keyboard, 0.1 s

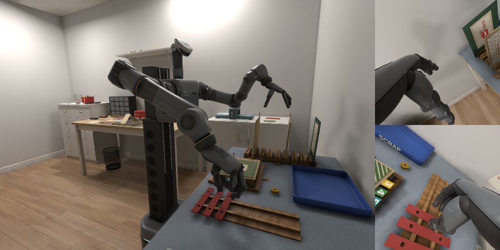R 105 290 508, -1 100 5, 85 4 -52, 26, tips 17 25 123, 25 68 124, 6 68 124, -13 40 67. L 503 116 1097, 0 100 0, -89 0 46, 96, tips 17 13 122, 29 -106 123, 6 -107 125, -18 -107 121. Base. Camera 348, -1 19 98, 100 3 0

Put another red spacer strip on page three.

R> a1 f1 s2 k1 q2
